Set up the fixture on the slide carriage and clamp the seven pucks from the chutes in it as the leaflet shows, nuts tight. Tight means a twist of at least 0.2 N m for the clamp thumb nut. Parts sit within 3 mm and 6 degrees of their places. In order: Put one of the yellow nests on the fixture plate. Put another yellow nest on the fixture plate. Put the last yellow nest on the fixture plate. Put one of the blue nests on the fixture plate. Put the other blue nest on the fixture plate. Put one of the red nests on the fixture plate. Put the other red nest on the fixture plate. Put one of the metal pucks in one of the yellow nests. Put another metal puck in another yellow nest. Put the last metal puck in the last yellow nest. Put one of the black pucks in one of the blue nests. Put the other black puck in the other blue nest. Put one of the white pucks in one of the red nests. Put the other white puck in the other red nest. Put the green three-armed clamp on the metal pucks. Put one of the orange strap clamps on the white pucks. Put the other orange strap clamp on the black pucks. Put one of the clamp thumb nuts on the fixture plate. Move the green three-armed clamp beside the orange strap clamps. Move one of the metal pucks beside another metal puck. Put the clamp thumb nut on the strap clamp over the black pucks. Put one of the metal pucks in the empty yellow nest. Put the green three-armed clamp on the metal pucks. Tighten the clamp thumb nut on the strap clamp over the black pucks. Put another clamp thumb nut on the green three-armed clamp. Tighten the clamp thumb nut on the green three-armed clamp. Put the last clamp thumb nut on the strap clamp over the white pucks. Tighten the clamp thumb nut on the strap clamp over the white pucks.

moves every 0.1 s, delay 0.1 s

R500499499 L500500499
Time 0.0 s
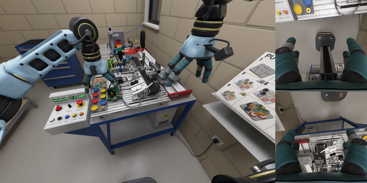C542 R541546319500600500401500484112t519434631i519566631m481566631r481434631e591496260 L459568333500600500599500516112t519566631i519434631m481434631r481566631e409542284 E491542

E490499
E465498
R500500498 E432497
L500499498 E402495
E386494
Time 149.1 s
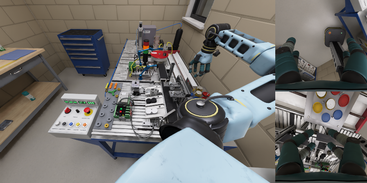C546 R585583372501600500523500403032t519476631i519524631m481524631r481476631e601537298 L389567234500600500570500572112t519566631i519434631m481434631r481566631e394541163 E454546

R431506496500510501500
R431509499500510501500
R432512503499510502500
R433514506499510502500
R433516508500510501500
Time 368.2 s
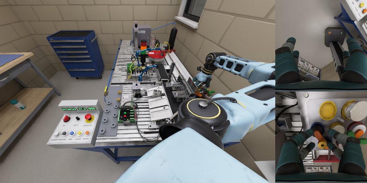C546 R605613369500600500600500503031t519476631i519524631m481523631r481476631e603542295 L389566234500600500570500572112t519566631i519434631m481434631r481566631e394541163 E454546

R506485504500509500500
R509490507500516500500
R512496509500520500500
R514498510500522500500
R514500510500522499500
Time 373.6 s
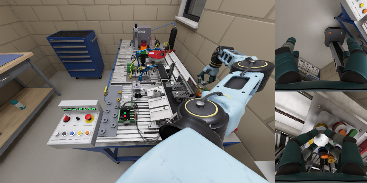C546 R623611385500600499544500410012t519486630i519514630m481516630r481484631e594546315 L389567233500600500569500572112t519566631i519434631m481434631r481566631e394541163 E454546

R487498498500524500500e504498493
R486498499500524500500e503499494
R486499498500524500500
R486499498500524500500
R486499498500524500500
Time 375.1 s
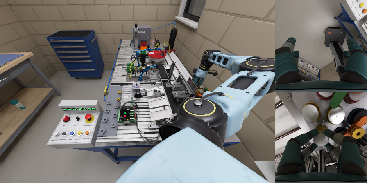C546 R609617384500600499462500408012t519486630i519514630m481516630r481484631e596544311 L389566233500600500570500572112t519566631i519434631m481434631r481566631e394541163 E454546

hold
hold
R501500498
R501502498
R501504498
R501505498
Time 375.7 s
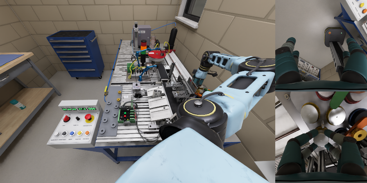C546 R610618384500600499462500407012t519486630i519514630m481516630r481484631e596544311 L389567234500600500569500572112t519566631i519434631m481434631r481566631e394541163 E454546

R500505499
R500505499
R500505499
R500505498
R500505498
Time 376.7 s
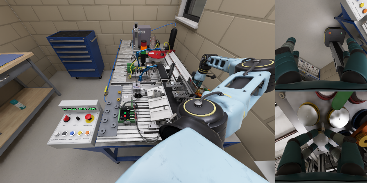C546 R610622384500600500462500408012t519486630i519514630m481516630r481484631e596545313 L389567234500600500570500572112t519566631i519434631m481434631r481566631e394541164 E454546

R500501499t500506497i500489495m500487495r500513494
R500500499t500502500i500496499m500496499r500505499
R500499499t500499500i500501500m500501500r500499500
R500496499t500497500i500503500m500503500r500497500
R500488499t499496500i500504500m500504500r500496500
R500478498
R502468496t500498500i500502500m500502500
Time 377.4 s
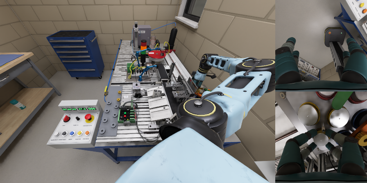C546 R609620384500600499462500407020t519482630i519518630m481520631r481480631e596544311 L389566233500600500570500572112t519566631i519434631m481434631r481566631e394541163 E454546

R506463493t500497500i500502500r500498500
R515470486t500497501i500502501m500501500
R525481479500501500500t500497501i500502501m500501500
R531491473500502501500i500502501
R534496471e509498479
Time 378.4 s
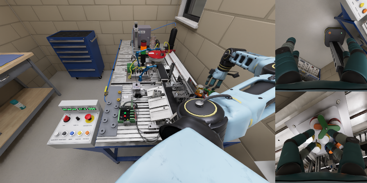C546 R628609369500600500459500409028t519478631i519522631m481522631r481478631e601540299 L389567234500600500570500572112t519566631i519434631m481434631r481566631e394541163 E454546

hold
hold
Rt500499500
hold
hold
R499504498
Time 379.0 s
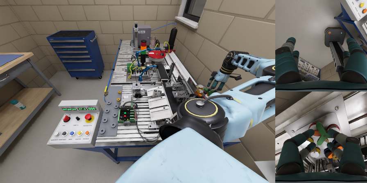C546 R630611368500600500459500409029t519477631i519522631m481523631r481478631e601541299 L389567234500600500570500572112t519566631i519434631m481434631r481566631e394541163 E454546

R499508498
R500508498
R500504499
hold
hold
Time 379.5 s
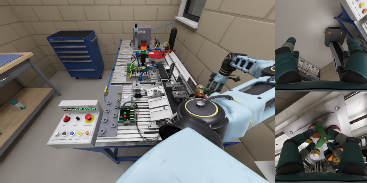C546 R630614368500600500459500409029t519477631i519523631m481523631r481478631e601541299 L389567234500600500570500572112t519566631i519434631m481434631r481566631e394541163 E454546

hold
R500500499
R500503499
R500505499
R500506499
R500505498
R500503498
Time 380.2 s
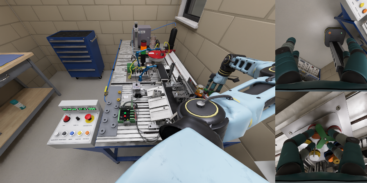C546 R630616368500600500459500409029t519477631i519523631m481523631r481478631e601542299 L389567234500600500570500572112t519566631i519434631m481434631r481566631e394541163 E454546

hold
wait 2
Rt500505500i500495500m500496500r500505500
hold
Ri500495500
Rt500505500i500495500m500496500r500505500
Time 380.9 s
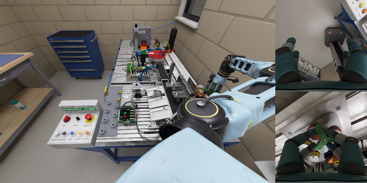C546 R630616367500600500459500409022t519481631i519519631m481520631r481481631e601542299 L389567234500600500570500572112t519566631i519434631m481434631r481566631e394541163 E454546

Ri500495500m500496500r500505500
Rt499500500i500499500r500501500
Rt500501499i500498499m500500501r500502499
Rt500506498i500491497m500493498r500509497
Rt500511496i500484493m500486494r500516493
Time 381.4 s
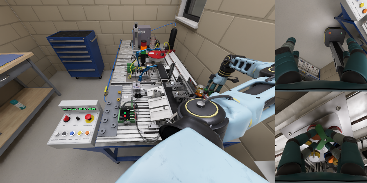C546 R630616367500600500459500409017t519483631i519516631m481517631r481483631e601542299 L389567234500600500570500572112t519566631i519434631m481434631r481566631e394541163 E454546

Rt500514495i500480491m500481492r500520491
hold
Rr500518492
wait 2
R499490499
R499481500
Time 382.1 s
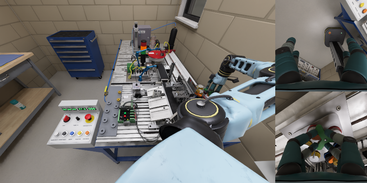C546 R630616367500600500459500409014t518485630i519515631m481516631r481485630e601542299 L389567234500600500570500572112t519566631i519434631m481434631r481566631e394541163 E454546

R494479505500495500500
R488483512500489500500
R482490519500483500500
R479496523500480500500
R478500524500478500500
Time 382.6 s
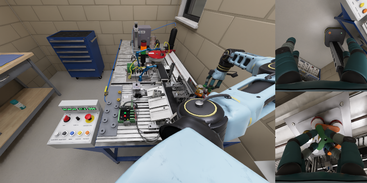C546 R625610373500600499474499403014t518485630i519515631m481516631r481485630e600541303 L389567234500600500570500572112t519566631i519434631m481434631r481566631e394541163 E454546

R478501524500478500500
R480501522500480500500
R483500518501483500500
R489500511501489500500
hold
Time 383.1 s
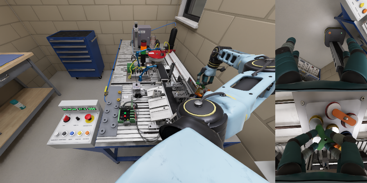C546 R617610382500600499501499400014t518485630i519515631m481516631r481485630e597543310 L389567233500600500570500572112t519566631i519434631m481434631r481566631e394541163 E454546

R498499500
hold
hold
hold
R501501499500499500500
R502503499
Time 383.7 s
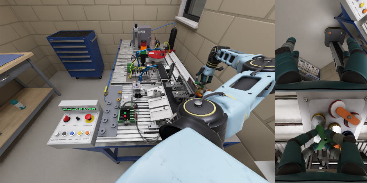C546 R617611383500600500503500400014t518485630i519515631m481516631r481485630e597543310 L389567234500600500570500572112t519566631i519434631m481434631r481566631e394541163 E454546

R502505499
R501505499500499500500
R500505499
R500505499
R500506499
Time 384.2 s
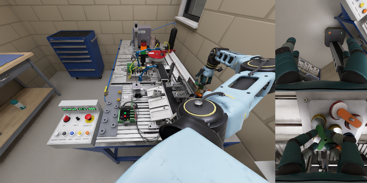C546 R617613383500600499504499400014t518485630i519515631m481516631r481485630e596544311 L389567234500600500570500572112t519566631i519434631m481434631r481566631e394541163 E454546

R500506498
R499506498
R500505498
R500505499
R500505499
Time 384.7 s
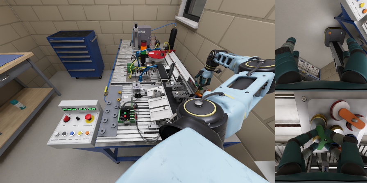C546 R617616383500600499504499400014t518485630i519515631m481516631r481485630e596545311 L389567234500600500570500572112t519566631i519434631m481434631r481566631e394541163 E454546

R500505499
R500505498
R500505498
R500505498
hold
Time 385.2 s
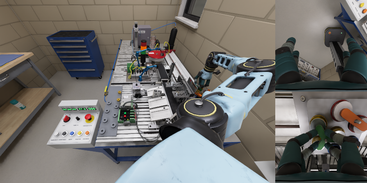C546 R617619383500600499504499400014t518485630i519515631m481516631r481485630e596545312 L389567234500600500570500572112t519566631i519434631m481434631r481566631e394541163 E454546

hold
R500501499
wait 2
R500500499t500506498i500490497m500491497r500509497
R500499499t500499500i500499500m500499500r500499500
R500498499t500498500i500502500m500502500r500498500
R500496499t500496500i500504500m500504500r500496500
R500487499
R500478498500498500500t500501500i500500499m500500499r500500499
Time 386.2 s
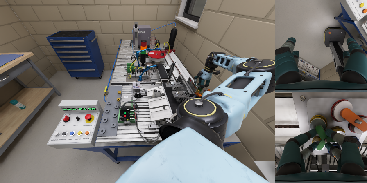C546 R617618383500600499505499400021t518482631i519518631m481519631r481482631e596545312 L389567233500600500569500572112t519566631i519434631m481434631r481566631e394541163 E454546

R499476495500489500500t500496500i500504500m500504500r500496500
R498479492500478500500i500505500r500495500
R498487490500467500500t500495501r500495501
R497493489500459501500
R496497488500455501500t500499500e507501486
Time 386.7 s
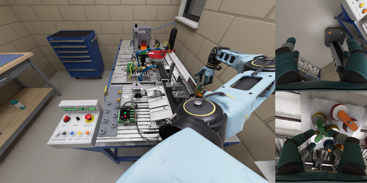C546 R616611381501600500531499405030t518477631i519523631m481523631r481477631e598542308 L389567234500600500570500572112t519566631i519434631m481434631r481566631e394541163 E454546

R497498487500453501500
R497499487500453500500
R497499486500453500500m500501500
R496499486500453500500
R496499487500453501500
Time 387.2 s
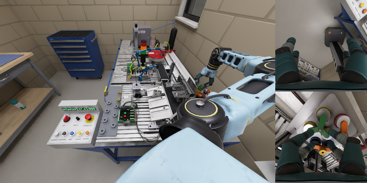C546 R615610376501600500584499446031t518476631i519524631m481524631r481476631e600541302 L389567234500600500569500572112t519566631i519434631m481434631r481566631e394541163 E454546

R496498487500453501500
R496498487500453501500e505502487
R496499487500453500500e505503487
R496499487500453500500e505504488
R496499487499453500500
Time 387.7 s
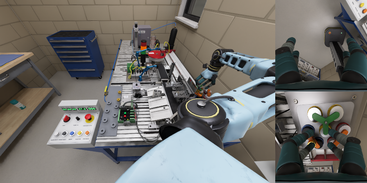C546 R613610371500600500599500512031t518476631i519524631m481524631r481476631e602542296 L389566234500600500569500572112t519566631i519434631m481434631r481566631e394541163 E454546

R497499487499453500500
R497499487499453501500
R496499487500453501500
R496499487500455501500
R497499488500459500500e503503489
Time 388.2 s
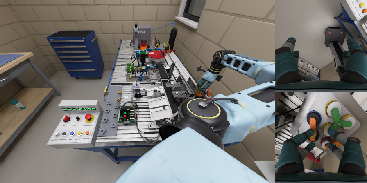C546 R612610366500600500569500573031t518476631i519524631m481524631r481476631e604541291 L389567234500600500570500572112t519566631i519434631m481434631r481566631e394541163 E454546

R498499491500467500500
R498499493500476500500
R499499496500486500500
hold
hold
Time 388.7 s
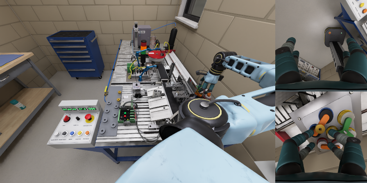C546 R611610363500600500535500594031t518476631i519524631m481524631r481476631e604542288 L389567234500600500570500572112t519566631i519434631m481434631r481566631e394541163 E454546

hold
hold
R499505498
R498510498
R498514498
R499514498
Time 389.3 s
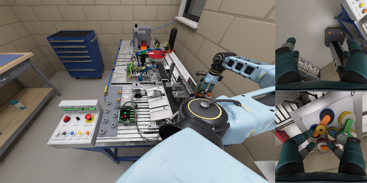C546 R610612363500600500534500594031t518476631i519524631m481524631r481476631e604543288 L389567234500600500569500572112t519566631i519434631m481434631r481566631e394541163 E454546

R500509499
hold
hold
R500500499t500504500i500495500m500495500r500505500
Rm500491500
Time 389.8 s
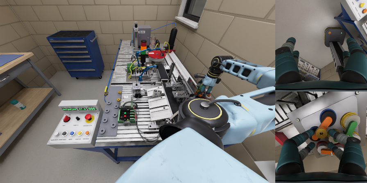C546 R610615363500600500534500594031t518477631i519524631m481524631r481476631e604543288 L389567234500600500569500572112t519566631i519434631m481434631r481566631e394541163 E454546

Rt500504500i500495500m500496500r500505500
Rt500504500i500495500m500496500r500505500
Rt500504500i500501500m500496500r500505500
Rt500503499i500494498m500494498r500506498
Rt500511496i500481493m500484494r500516493
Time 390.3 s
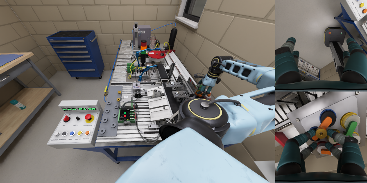C546 R610615363500600500534500594023t518481631i519521631m481516631r481484631e605543289 L389567234500600500570500572112t519566631i519434631m481434631r481566631e394541163 E454546

Rt500518492i500470486m500475487r500525487
Rt500519491i500468484m500476486r500524486
Rt500521491i500468483m500481489r500519489
Rt500518493i500471487m500484492r500515492
Rt500512496i500480492m500493497r500507497
Rt500509497i500484494m500497499r500503499
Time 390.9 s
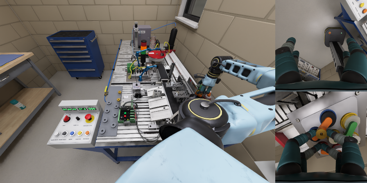C546 R610615363500600500534500594020t518482631i519518631m481506627r481494627e605543288 L389567234500600500570500572112t519566631i519434631m481434631r481566631e394541163 E454546

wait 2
R500500497500511500500
R499500495500524500500
R497500493500543500500e500497496
R495500492500558500500t500512496i500481493m500493497r500507497e500496494
R492500492500569500500t500514495i500478491m500490495r500510495e500495495
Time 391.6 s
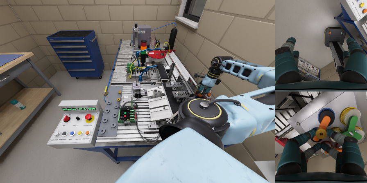C546 R610615362500600500562500578020t518482631i519518631m481506628r481494627e605542287 L389567234500600500569500572112t519566631i519434631m481434631r481566631e394541163 E454546

R491500493500573500500t500516494i500475489m500487493r500513493
R490500495500574500500t500518492i500472486m500484491r500515491
R489500497500574500500t500520491i500469484m500482489r500518489
R489500499500574500500i500468483m500481488r500519488e498493502
R490500501500575500500t500520491r500519489
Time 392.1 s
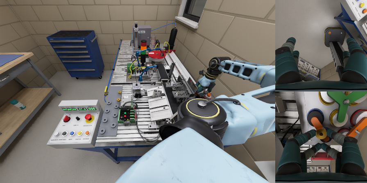C546 R605615360501600499599499484019t518483630i519518631m481505627r481495627e604538287 L389567233500600500570500572112t519566631i519434631m481434631r481566631e394541163 E454546

R491500503501575500500
R492500505500575500500
R493500507500574500500e496494511
R495500508500574500500
R497500509501574500500
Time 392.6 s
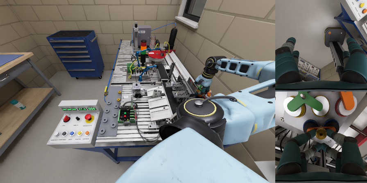C546 R602615363500600499532499405018t519483630i519517631m481505627r481495627e602535291 L389567233500600500570500572112t519566631i519434631m481434631r481566631e394541163 E454546

R500500509501575500500
R502500509501575500500e495495512
R504500508500575500500e495496512
R506500507500574500500e495496511
R508500506500574500500e495495510
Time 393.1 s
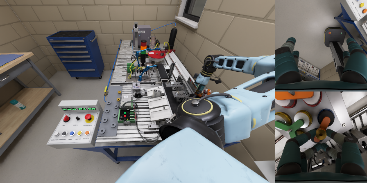C546 R603615367500600499431500428018t519483630i519517631m481505627r481495627e600532297 L389566234500600500570500572112t519566631i519434631m481434631r481566631e394541163 E454546

R509499504501574500500e495493508
R510499502501574500500e495492506
R510500499500574500500e495491505
R510500497500575500500e495491504
R510500495500575499500
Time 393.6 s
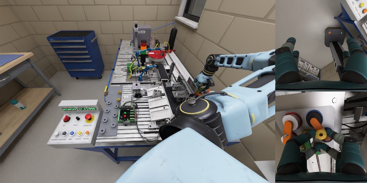C546 R607615368500600499404500527018t519483630i519517631m481505627r481495627e598529300 L389567234500600500570500572112t519566631i519434631m481434631r481566631e394541163 E454546

R509499493500572499500
R507499493500561499500
R505500494500546500500t500515494i500476489m500486492r500514492
R503500496500527500500t500505498i500491497m500495497r500505497
R502499498500509500500t500499500i500501500m500501500r500499500
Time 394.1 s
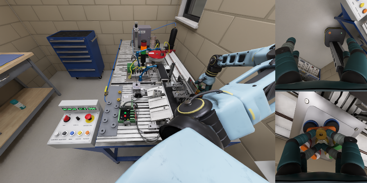C546 R610615366500600500461500592018t519483630i519517631m481505627r481495627e595524301 L389567234500600500569500572112t519566631i519434631m481434631r481566631e394541163 E454546

R501499501500490500500t500497500i500503500m500503500r500497500e503504498
R500499503500473500500t500496500i500505500m500505500r500495500
R498499505500455500500t500495500i500505500m500511502r500489502
R495500506500440500500t500496501i500503500m500512503r500488503
R492499505500430500500t500499501i500501500m500511503r500489503e506513497
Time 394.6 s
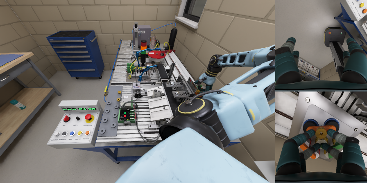C546 R610615367500600499436500577030t519477630i519523631m481513628r481487628e596527300 L389567234500600500570500572112t519566631i519434631m481434631r481566631e394541163 E454546

R490499504500430500500r500493502e506512496
R492499502500449500500t500501500m500504501r500496501e505510497
Re502504498
R499500499500490500500r500498500
Rm500501500
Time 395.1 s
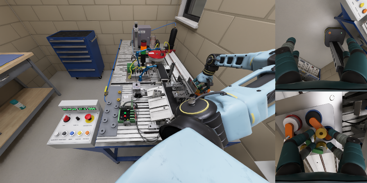C546 R607615369500600499401500513031t519477631i519524631m481522631r481478631e598530299 L389566234500600500569500572112t519566631i519434631m481434631r481566631e394541163 E454546

hold
hold
R496499498500476500500
R492499498500452500500
R489499496500433501500e505507493
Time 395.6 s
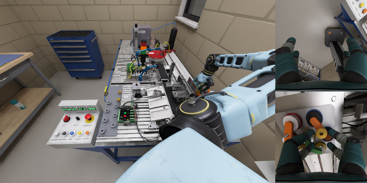C546 R606615369500600499400500498030t519477631i519524631m481523631r481477631e598531299 L389566234500600500570500572112t519566631i519434631m481434631r481566631e394541163 E454546

R489499494500427501500e506508490
R490499492500425501500e506507489
R492499490500425500500e506506488
R495499489500425500500e506507487
R497499487500425500500
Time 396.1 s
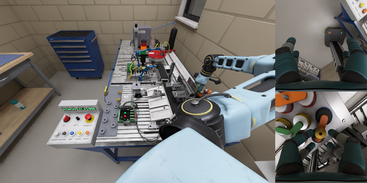C546 R602615366500600499453500412030t519477631i519524631m481523631r481477631e601534294 L389567234500600500570500572112t519566631i519434631m481434631r481566631e394541163 E454546

R500499486500425501500
R502499487500425501500
R505500488500425501500e505508487
R507500489500425500500e505509487
R509500491500425500500e505511488
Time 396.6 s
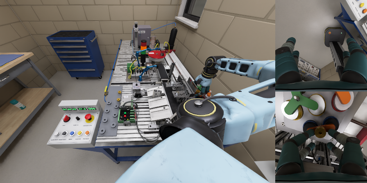C546 R603615361500600500557500418030t519477631i519524631m481523631r481477631e603536289 L389567234500600500570500572112t519566631i519434631m481434631r481566631e394541163 E454546

R510499493500425500500e504510490
R512499495500425500500e503509494
R512499498500425500500e502508497
R512500500500425500500e502510500
R511500503500425500500e501509502
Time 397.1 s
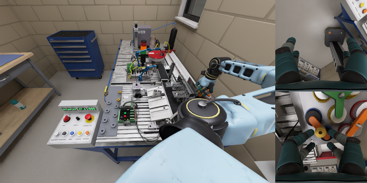C546 R607615360500600500599500514030t519477631i519524631m481523631r481477631e604540286 L389567234500600500569500572112t519566631i519434631m481434631r481566631e394541163 E454546

R510500506500424500500e501510505
R508499508500427500500t500505500i500495500m500496500r500504500e500508507
R506499507500441500500e500506507
R504499505500458500500t500505500i500495500m500496500e500505505
R502499502500476500500i500495500m500496500r500504500
